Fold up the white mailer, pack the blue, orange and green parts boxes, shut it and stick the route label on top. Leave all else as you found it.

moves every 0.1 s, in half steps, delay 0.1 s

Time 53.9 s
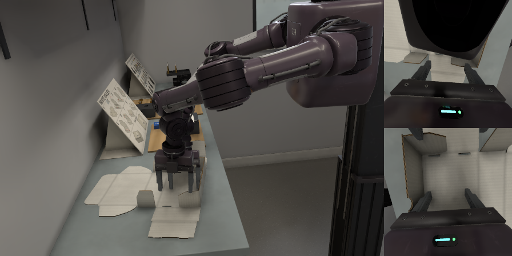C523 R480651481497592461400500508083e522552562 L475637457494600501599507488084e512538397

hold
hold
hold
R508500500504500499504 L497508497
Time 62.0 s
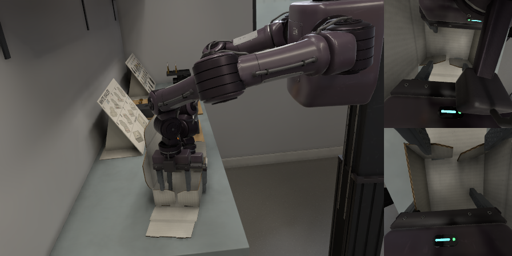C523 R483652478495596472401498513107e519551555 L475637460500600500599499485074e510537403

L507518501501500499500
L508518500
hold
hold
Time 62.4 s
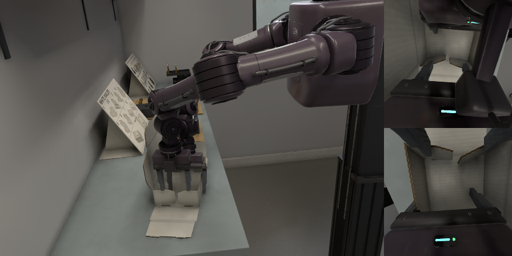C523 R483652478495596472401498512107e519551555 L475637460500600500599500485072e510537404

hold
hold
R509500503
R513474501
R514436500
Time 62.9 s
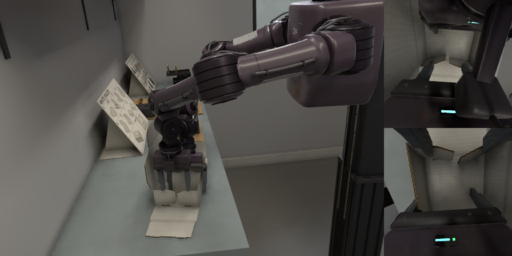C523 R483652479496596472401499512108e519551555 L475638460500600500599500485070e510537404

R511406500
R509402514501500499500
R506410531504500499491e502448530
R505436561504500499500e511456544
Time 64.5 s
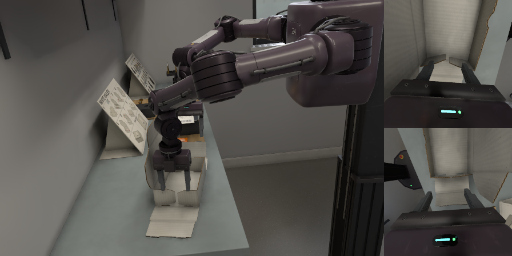C523 R487620521498599483401500513081e534531587 L475638460500600500599500485070e510536403

R504504545506502500500
R506506569508500500500
R507510585510500498500
R506530583508502500500e523500522
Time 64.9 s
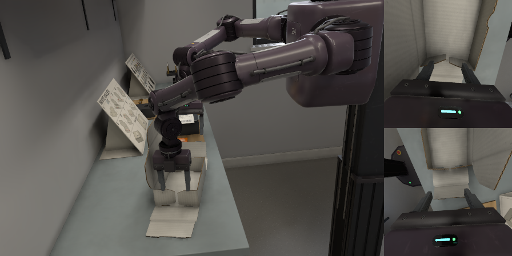C523 R488621530498599487401500514081e538530591 L475638460500600500599500485070e510536403

R503550566506502500500
R499572533
R496586501499500501500
R494584475496500501500
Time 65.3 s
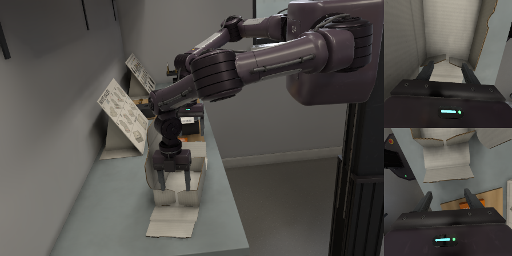C523 R488632545499600491401500515081e541533594 L475638460500600500599500485070e510536404

R494574463493500502500
R495560456490500502500
R495544456489500503500
R495520462485500505500
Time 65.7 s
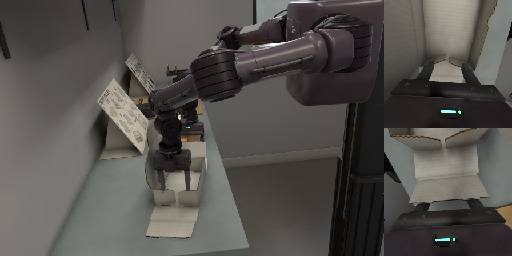C523 R486649538498599486401500515081e537542589 L475638460500600500599500485070e510536404

R497500466479500505500
R497486472473500505500e514500517
R498478473469500503500
R498472470468500505500
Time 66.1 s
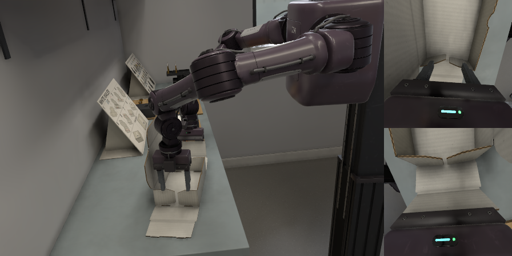C523 R485650531495595470401500515080e539544590 L475638460500600500599500485070e510536403

R494470469468502505500
R485476475477508495500
R477480483487514485500
R471480484493516482500
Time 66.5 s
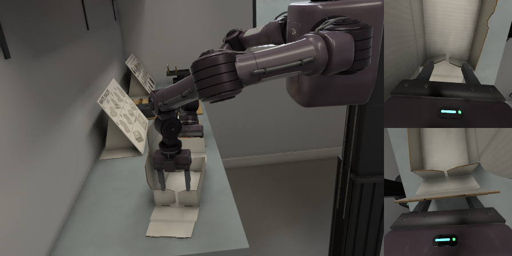C523 R484644525494587450402503517081e543545594 L475638460500600500599500485070e510536404

R474482484494516480500
R490480482497514480500
R505478477498512482500
R512478473498510482500
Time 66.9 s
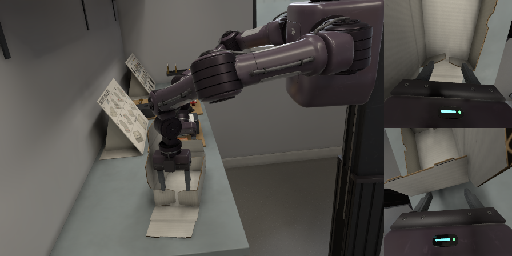C523 R479641522501584446406518528081e539546590 L475638460501600500599499485069e510536403

R514482474500510480500
R505486474502516483500
R500492475508522489500
R497494475511526491500
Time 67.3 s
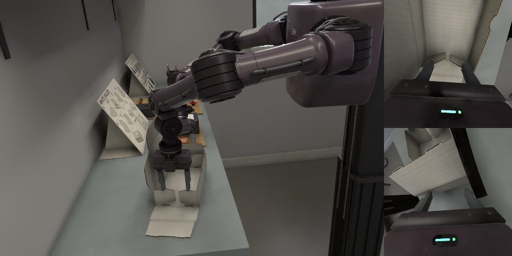C523 R481637517507584447412530537080e536545587 L475637460500600500599500485070e510536403

R495494468511526491500
R492496462508528491500
R489496459507528493500
R491496466506518497500
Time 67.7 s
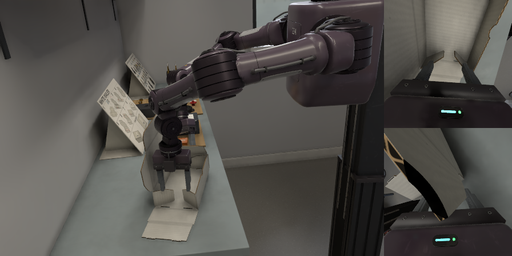C523 R480636515504588454423533555080e535546586 L475637459500600498599500485071e510536403

hold
hold
hold
hold
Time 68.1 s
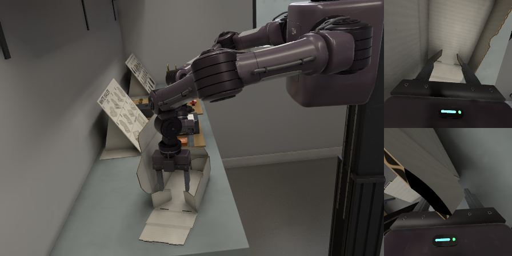C523 R480635513504590457427532560079e534546584 L474637459499600498599501486071e510536403

hold
R500504494e504498504
R503508511499504504500
R509508528500504506500
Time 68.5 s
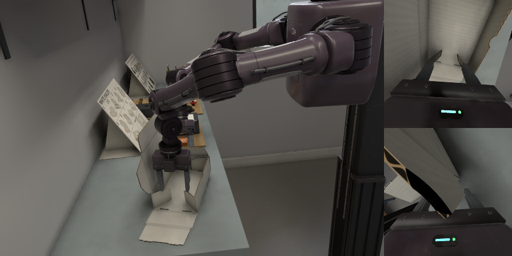C523 R480636513503590456427532560080e534545585 L474637459499600499599501486071e510536403

R515502542502504507500
R521494548503504508500
R524488545504502510500
R525484541506502511500
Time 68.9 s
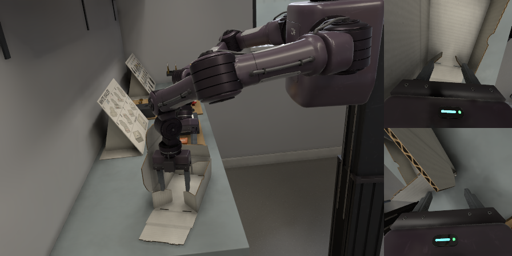C523 R483636521497590457427527562080e541545592 L475638460500600500599500485070e510536403

R529480536506504511500
R530480529504504510500
R526482519503502508500
R516490510
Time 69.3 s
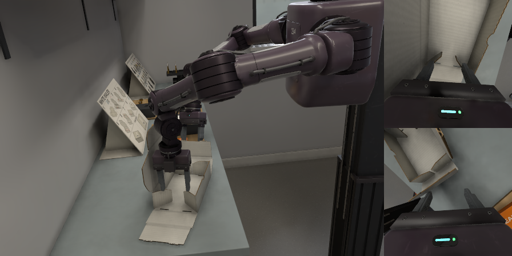C523 R489632530488591461426518565081e551542600 L475638460500600500599500485070e510536404

hold
R500500497500500500500
hold
hold
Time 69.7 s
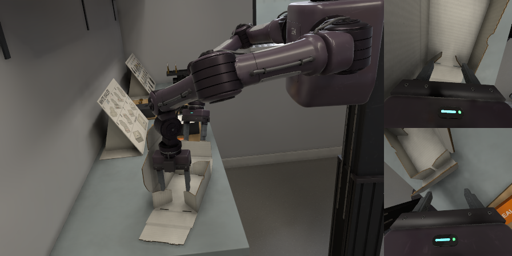C523 R490631531486591461426517565081e554541602 L475638460500600500599500486070e510536404

R498500487500500497500
R494502472
R489496459
R491490452499500499500e466502478
